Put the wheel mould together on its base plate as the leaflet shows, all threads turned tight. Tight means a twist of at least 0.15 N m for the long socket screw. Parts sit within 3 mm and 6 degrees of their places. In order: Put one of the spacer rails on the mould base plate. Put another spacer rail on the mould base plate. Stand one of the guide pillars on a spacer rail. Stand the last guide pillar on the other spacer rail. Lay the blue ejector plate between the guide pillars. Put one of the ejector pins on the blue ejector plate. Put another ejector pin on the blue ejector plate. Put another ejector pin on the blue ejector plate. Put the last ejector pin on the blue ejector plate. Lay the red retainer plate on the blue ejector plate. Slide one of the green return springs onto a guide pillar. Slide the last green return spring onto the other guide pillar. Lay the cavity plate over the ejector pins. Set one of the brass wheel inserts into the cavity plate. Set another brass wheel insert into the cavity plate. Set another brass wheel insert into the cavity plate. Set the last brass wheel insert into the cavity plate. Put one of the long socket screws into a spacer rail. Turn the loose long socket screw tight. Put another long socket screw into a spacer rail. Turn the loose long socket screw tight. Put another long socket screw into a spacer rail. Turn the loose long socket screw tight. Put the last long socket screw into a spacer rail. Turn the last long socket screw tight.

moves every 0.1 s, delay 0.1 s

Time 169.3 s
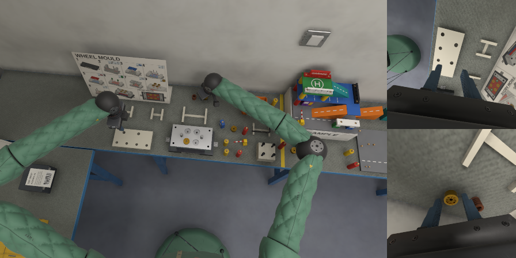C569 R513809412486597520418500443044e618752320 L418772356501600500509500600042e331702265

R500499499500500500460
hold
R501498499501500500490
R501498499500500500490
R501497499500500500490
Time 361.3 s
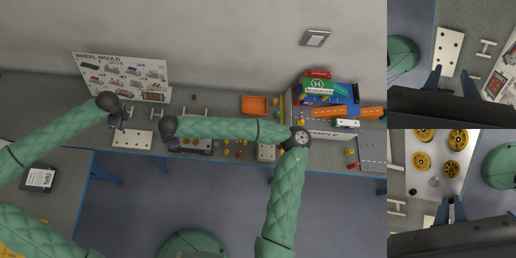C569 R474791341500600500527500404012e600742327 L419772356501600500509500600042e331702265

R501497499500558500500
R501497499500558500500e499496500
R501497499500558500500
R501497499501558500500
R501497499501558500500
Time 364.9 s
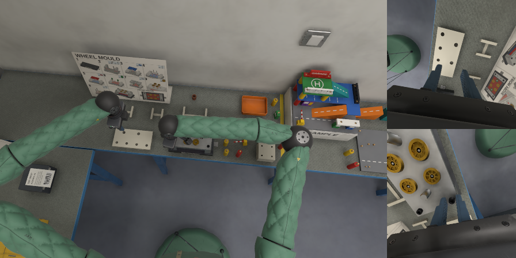C569 R475790341500600500485500401020e600740327 L419772356501600500509500600042e331701265

R501499499501442500500
R501498499501442500500e496509502
R501499499500442500500
R501499499500443500500e498506501
R501500499500442500500
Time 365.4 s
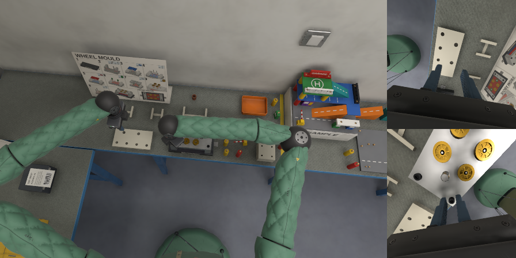C569 R475791341500600500579500438020e599743327 L419772356501600500509500600042e331701265

R500497499500443500500
R500498499500442500500e497506502
R501499499500442500500 Le503499507
R502499499500442500500
R501501498500443500500e497508501
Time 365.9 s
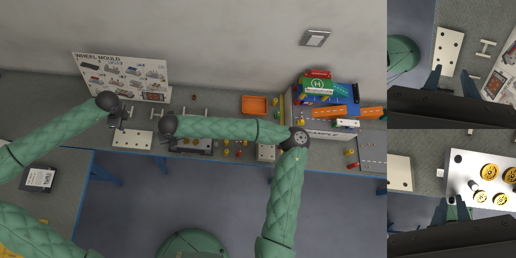C569 R474791341500600500593500537020e599745327 L419772356501600500509500600042e331700265

R500497499500443500500
R501498499500455500500
R501499499500476500500
hold
hold
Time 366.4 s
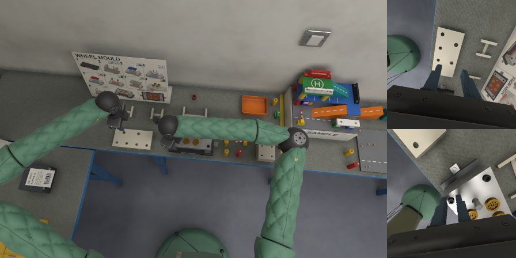C569 R474791341501600500545500589020e599747327 L419772356501600500509500600042e331701265

hold
R501498499500500501480
hold
hold
hold
R501499499500513500500
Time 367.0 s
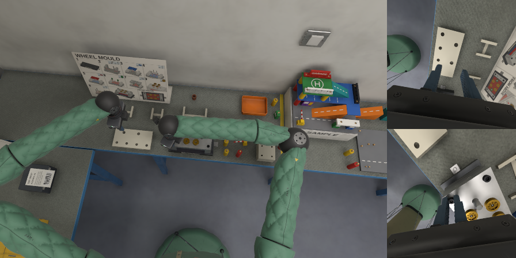C569 R474791341500600500545500589012e599747327 L419772356501600500509500600042e331701265

R501499499500535500500e496499501
R501498499500551500500
R501498499500557500500
R501498499500557500500e496499501
R501498499500558500500
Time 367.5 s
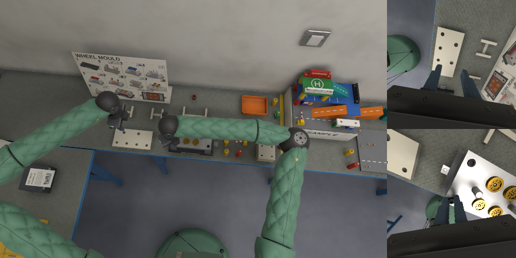C569 R474791341500600500589500545012e599746327 L419772356501600500509500600042e331701265

R501498499500559500500e499495500
R501497499500557500500
R501497499500557500500
R501497499500558500500
R501497499500558500500e496497501
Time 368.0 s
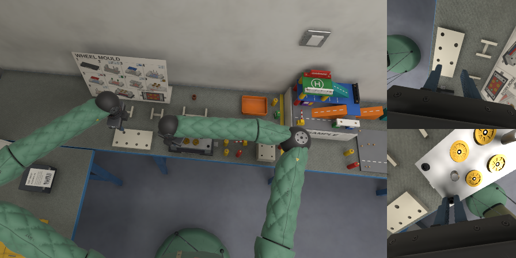C569 R474791341500600500578500437012e600743327 L419772356501600500509500600042e331702265

R501497499500558500500
R501497499500559500500
R501497499500558500500e496498501
R501497499500557500500
R501497499500558500500e498493500
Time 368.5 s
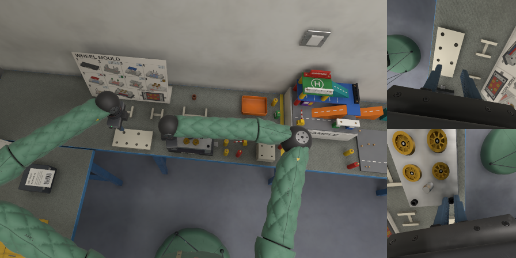C569 R475791341500600500497500400012e600741327 L419772356501600500509500600042e331701265

R501497499500558500500
R501497499500559500500
R501497499500559500500
R501497499500558500500e496496501
R501497499500559500500
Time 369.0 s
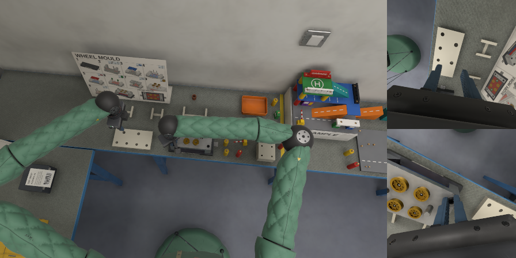C569 R474791341500600500412500452012e600738326 L419772356501600500509500600042e331702265

R501497499501557500500
R501497499501558500500e497494500
R501497499500558500500
R501497499500558500500
R501497499500559500500e497494500
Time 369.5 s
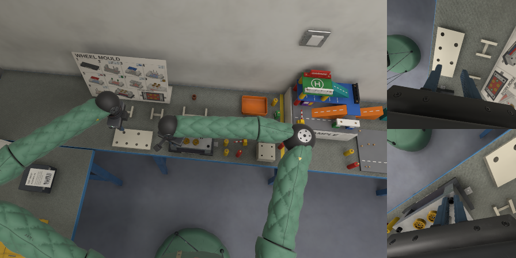C569 R474791341500600500414500551012e600734326 L419773356501600500509500600042e331701265

R501497499500546500500
R501497499501523500500
hold
hold
hold
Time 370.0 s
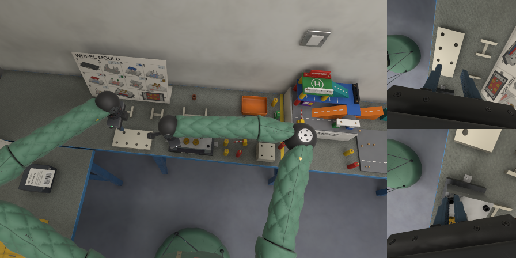C569 R474791341500600500461500592012e600731326 L419772356501600500509500600042e331702265

R501497499500500500510
R501497499500500500508
hold
R501498499
R501499499500488500500
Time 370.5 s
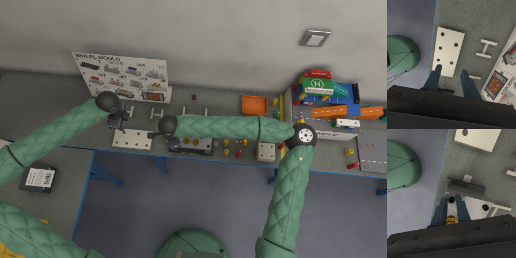C569 R474790341500600500461500592020e600731326 L419772356501600500509500600042e331702265

R501499499500466500500
R501499499500449500500e499510502
R501498499500442500500
R501498499500442500500
R501499499500441500500e498512502
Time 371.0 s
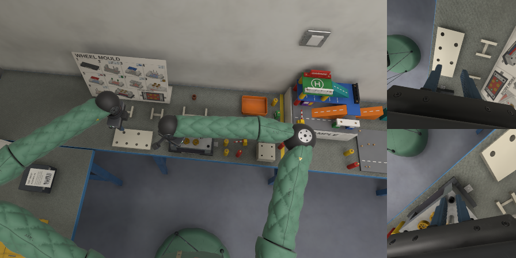C569 R475790341500600500410500543020e600733326 L419772356501600500509500600042e331701265

R501500499500442500500
R500498499500443500500
R500498499500442500500e497509502
R501499499500442499500
R502499499500443499500
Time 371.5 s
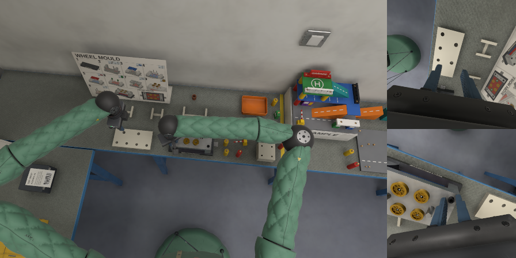C569 R474790341500600500418500443020e600738326 L419772356501600500509500600042e331702265

R501499499500443500500e497510502
R501499499500442500500
R501498499500443500500
R501499499500443500500e498508501
R501499499500442500500
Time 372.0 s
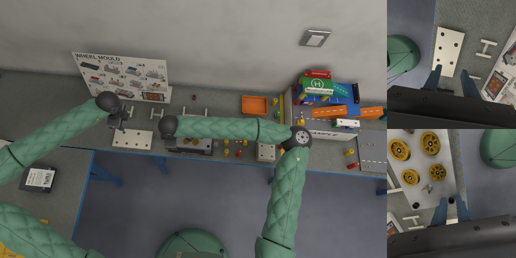C569 R475790341500600500507500400020e600741327 L419772356501600500509500600042e331701265

R501499499500443500500
R500498499500443500500e496507502
R500499499500442500500
R501498499500443500500
R501499499500441500500e499509501
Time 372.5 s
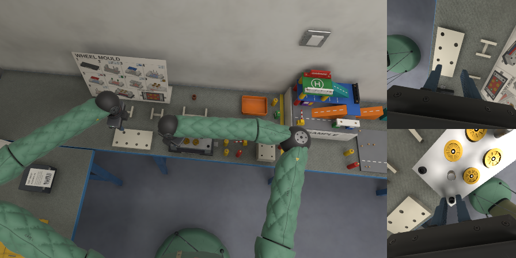C569 R474791341500600500590500455020e599743327 L419772356501600500509500600042e331701265

R501498499500443500500
R501499499500443500500e497504501
R501499499500442500500
R501499499500443500500
R501499498500441500500e498507501
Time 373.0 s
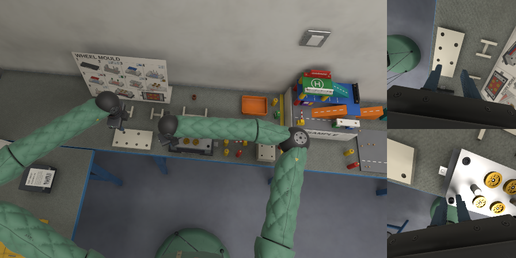C569 R475791341501600500585500553020e599745327 L419772356501600500509500600042e331702265

R501499499500453501500
R501498499500477501500
R501499499500494500500
hold
hold
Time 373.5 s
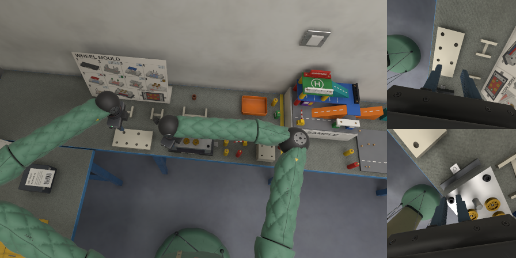C569 R475791341500600500546500589020e599747327 L419772356501600500509500600042e331701265

R500498499500501500480
hold
R501498499
hold
hold
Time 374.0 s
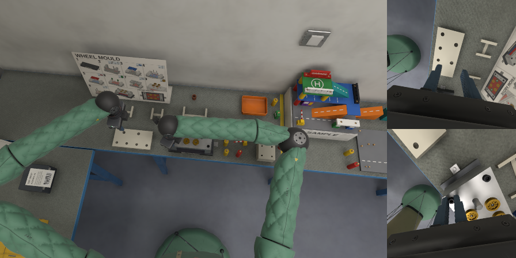C569 R474791341500600500546500589012e599747327 L419772356501600500509500600042e331701265

hold
R501498499500512500500
R501498499500534500500
R501498499500551500500e497499501
R501498499501558500500 Le503502506
R501498499501557500500e500496500
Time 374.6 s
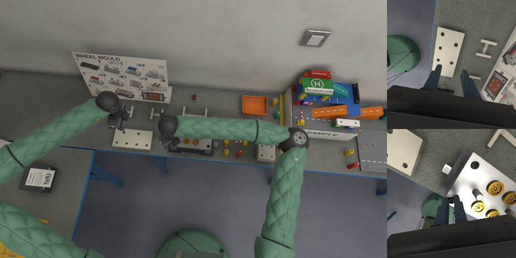C569 R474791341500600500584500554012e599746327 L419772356501600500509500600042e331701265

R501497499500558500500
R501497499500558500500
R501497499500558500500
R501497499501558500500e497498501
R501497499500558500500
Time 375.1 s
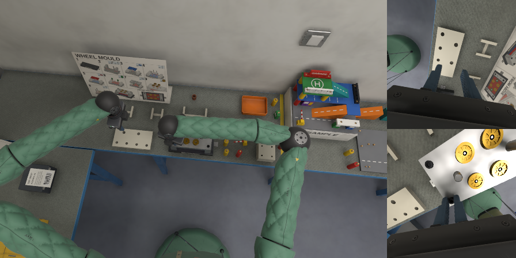C569 R475791341500600500589500455012e599744327 L419772356501600500509500600042e331702265

R501497499500558500500e499494500
R501497499500557500500
R501497499501557500500
R501497499501558500500
R501497499500559501500e499497500
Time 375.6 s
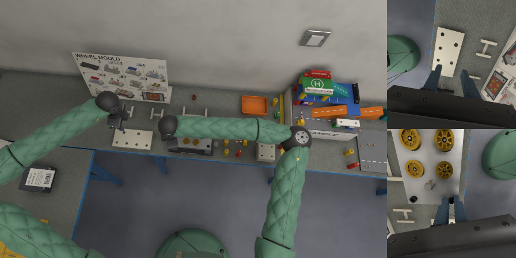C569 R475791341500600500506500400012e599741327 L419772356501600500509500600042e331702265

R501497499500558501500
R501497499500559500500
R501497499500558500500e496496501
R501497499500557500500
R501497499500558500500
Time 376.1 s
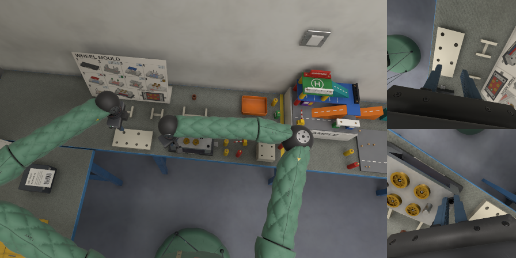C569 R475791341500600500417500444012e600739326 L419772356501600500509500600042e331702265

R501497499500558500500e498495500
R501497499501558500500
R501496499501558500500
R501496499500558500500
R501496499500557500500e498493500
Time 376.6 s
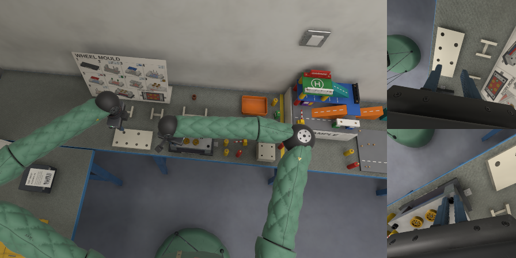C569 R474791341500600500410500544012e600735326 L419772356501600500509500600042e331702265

R501496499500558500500e497492500
R501496499501546500500e498494500
R501496499501524500500
hold
hold
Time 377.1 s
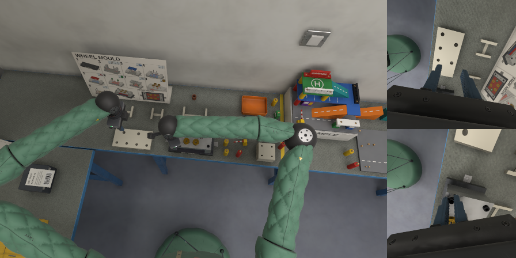C569 R474791341500600500462500592012e600731326 L419772356501600500509500600042e331702265

hold
R501496499500500500510
R501496499500500500508
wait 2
R501500499500487500500
R501500499500465500500
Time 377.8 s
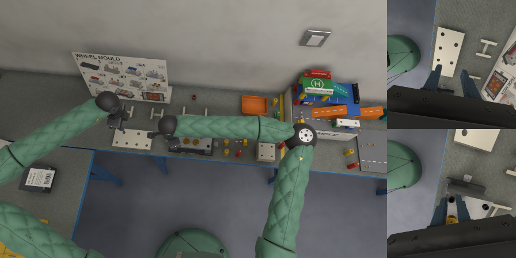C569 R474790340500600500462500592020e600731326 L419772356501600500509500600042e331702265

R501499499500449500500e497513503
R501498499500443500500
R501499499500442500500e497509502
R501500499500442500500
R501498500500442500500
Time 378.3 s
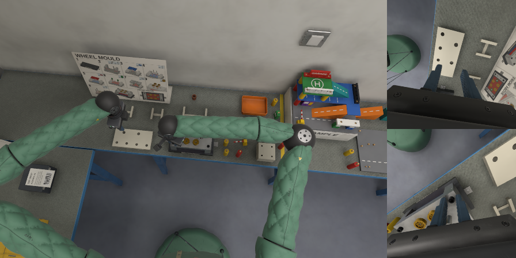C569 R475790340500600500406500534020e600735326 L419773356501600500509500600042e331701265

R501498499500443500500e497510502
R501499499500442500500
R501499499500443500500
R501499499500442500500e496510502
R501499499500443500500
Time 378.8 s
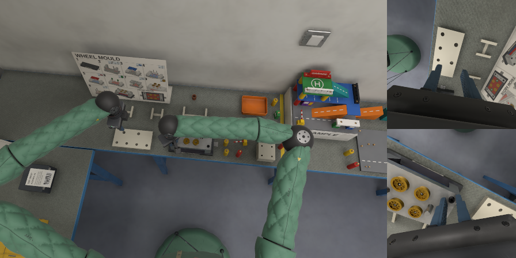C569 R475790341500600500424500435020e600739327 L419772356501600500509500600042e331701265

R501498499500441500500e495507502
R501499499500441500500
R501498499501443500500
R501500498501443500500e498507501
R501499499500443500500
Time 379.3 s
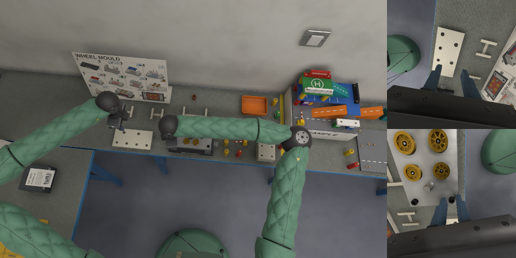C569 R475791341500600500518500402020e600742327 L419772356501600500509500600042e331701265

R501498499500443500500
R500498499500443500500e495508502
R500498499500443500500
R501498499500441500500e498506501
R501500499500443500500
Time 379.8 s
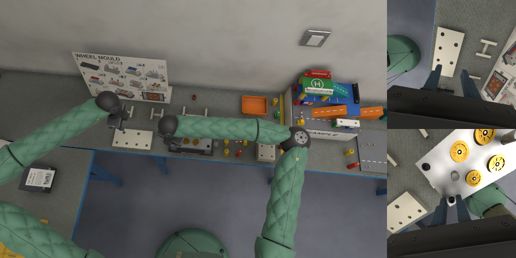C569 R474790341500600500594500465020e599744327 L419772356501600500509500600042e331701265

R501499499500443500500e498507501
R501498499500442500500
R501499499500441500500e498506501
R501499499500443500500
R501498499500454500500
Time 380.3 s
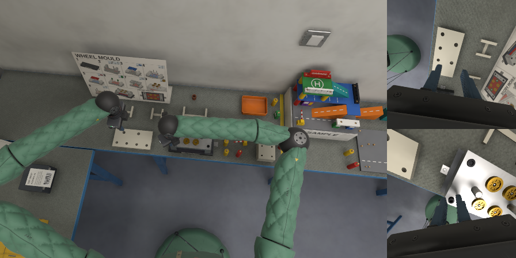C569 R475791341500600500578500563020e599746327 L419772356501600500509500600042e331701265

R501499499500478501500
R500499499500494501500
hold
hold
R501498499
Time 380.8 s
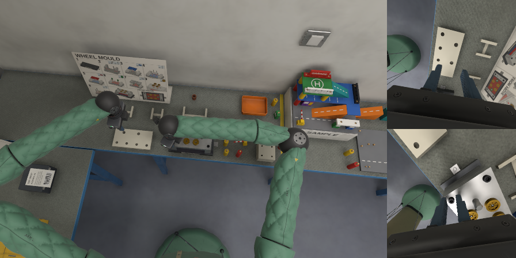C569 R474791341500600500546500589020e599747327 L419772356501600500509500600042e331701265

R501498499500500500480
hold
hold
hold
R501499499501504500500
R501498499501523500500e497499501
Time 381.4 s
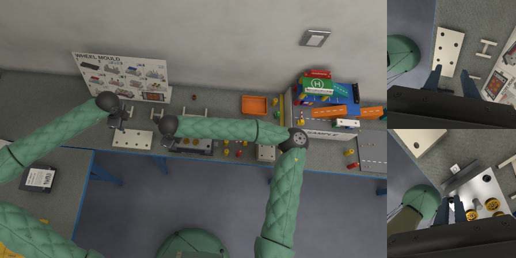C569 R474791341500600500546500589012e599747327 L419772356501600500509500600042e331701265

R501498499500544500500 Le503501506
R501498499500555500500e499496500
R501499499500558500500 Le504507505
R501498499500558500500
R501498499500557500500
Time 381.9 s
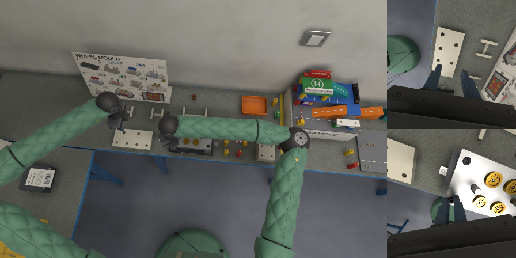C569 R474790341500600500594500535011e599745327 L419773356501600500509500600042e332702265

R501498499500558500500
R501498499500558500500
R501498499500557500500e497499501
R501498499500559500500
R501498499500557500500e496498501
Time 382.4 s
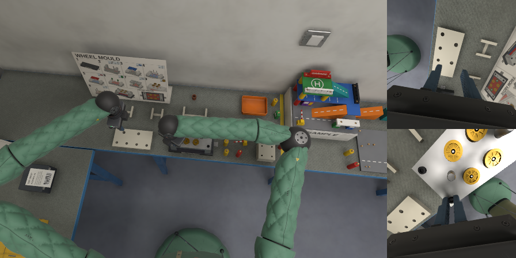C569 R475791341500600500571500430011e600743327 L419772356501600500509500600042e331700265

R501498499500558500500
R501498499500558500500e498496500
R501498499500558500500
R501498499501558500500
R501498499501557500500e496498501
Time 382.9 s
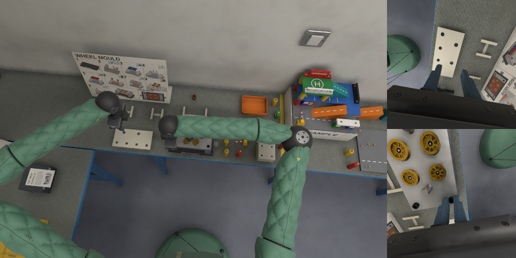C569 R475791341500600500485500401011e600741327 L419773356501600500509500600042e331701265

R501498499500559500500
R501498499500557500500e496496501
R501497499500558500500
R501497499500557500500e498495500
R501497499500557500500
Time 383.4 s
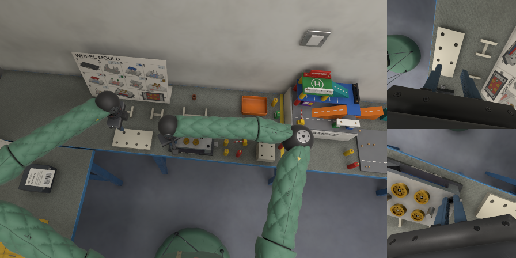C569 R475791341500600500407500462011e600738327 L419772356501600500509500600042e331701265

R501497499501558500500
R501497500501559500500e499494500
R501498499501557501500
R501498499500558500500
R501498499500555500500e495496501
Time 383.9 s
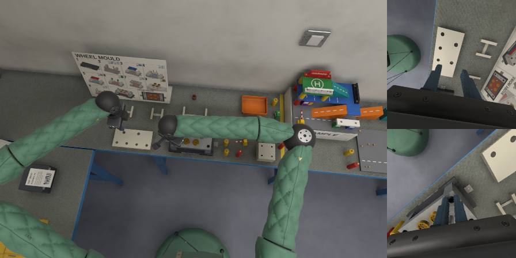C569 R475790341500600500420500560012e600734326 L419772356501600500509500600042e332701265

R501498499500534500500
R501498499500515500500
hold
hold
R501498499500500500513
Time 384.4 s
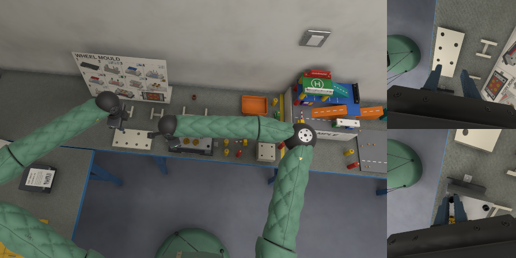C569 R475790341500600500461500592011e600732326 L419772356501600500509500600042e331701265

hold
hold
hold
R501498499
R501492499
R501483499
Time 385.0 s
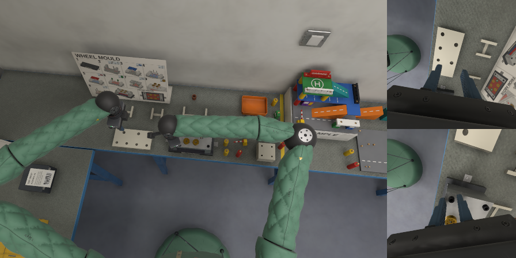C569 R475790341501600500461501592024e599732326 L419772356501600500509500600042e331701265

R502470499501497501500
R504459499501492500500
R511457498500485500500e506485495
R519462497500478500500e513489493
R531473496500473500500e525498490
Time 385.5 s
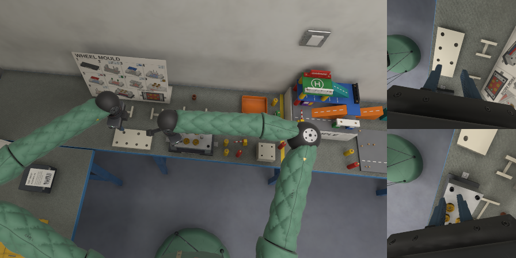C569 R476775341500600501451500587024e601725324 L419772356501600500509500600042e331701265

R540482495500470500500e532505488
R546491495499469500500e537511486
R548496494499468500500e539514484
R550499494500468499500
R550499494500467499500
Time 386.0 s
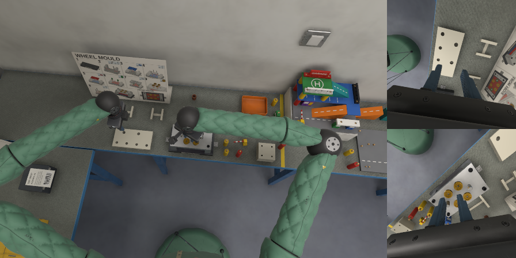C569 R496767339500600500413500550024e620726316 L419772356501600500509500600042e332701265

R550499494500467500500
R551499494500467500500
R551499494500467500500e539513473
R550498494500467499500
R551499494499466499500
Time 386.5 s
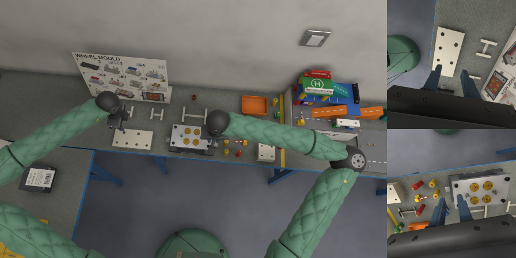C569 R522767336499600501400499493024e642733303 L419772356501600500509500600042e331701265

R550500494499467499500
R549499495500469500500
R548499495500471500500e530510468
R544498495500479500500e527507469
R536498495500488499500
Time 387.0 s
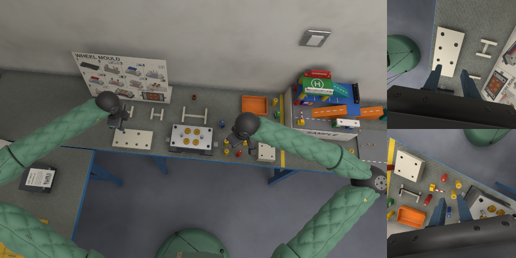C569 R548767334500600500420500440024e661739286 L419772356501600500509500600042e331701265

R525499496
R515499498
R507499499500500500500
hold
hold
